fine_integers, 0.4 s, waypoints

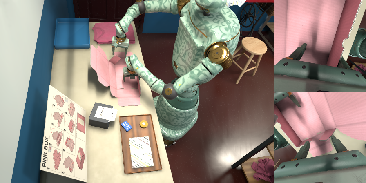R 501 -172 112, 4 3 -100, 94 -34 3, 72. L 445 -11 20, -10 -17 -98, -99 13 7, 90. Base. Camera 745 896 1123, -22 -57 -79, -97 24 10
50131,-17158,11194,-25703,-17965,-838,7235,44528,-1135,1957,19550,-22112,1013,8967,0,0,0

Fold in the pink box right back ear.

51714,-18090,9728,-23530,-20785,40,7235,44298,-1221,936,19277,-21934,585,9031,-2,5,0
